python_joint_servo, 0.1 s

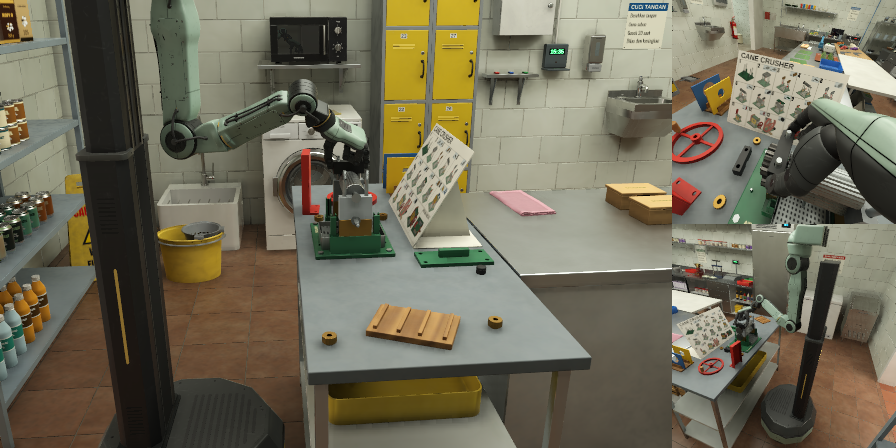R joints 16 -9 124 32 -84 -2, 487 42 1061, -2 45 -89, 100 3 -1, 50, tips 19 13 149, 19 111 151, 8 54 76, -14 51 67. Torso joints 838. Base. Camera 351 -1577 1460, 6 94 -33, 100 -7 0
arm.servo_j([0.281, -0.151, 2.169, 0.558, -1.468, -0.043])
arm.gripper.move(0.050)
arm.move_thumb(0.019, 0.013, 0.149)
arm.move_index(0.019, 0.111, 0.151)
arm.move_middle(0.008, 0.054, 0.076)
arm.move_ring(-0.014, 0.051, 0.067)
torso.move(0.838)
base.move(0.000, 0.000, 0.000)

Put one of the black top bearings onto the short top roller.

arm.servo_j([0.282, -0.158, 2.162, 0.559, -1.455, -0.051])
arm.gripper.move(0.035)
arm.move_thumb(0.021, 0.032, 0.147)
arm.move_index(0.020, 0.095, 0.153)
arm.move_middle(0.008, 0.053, 0.077)
arm.move_ring(-0.014, 0.052, 0.067)
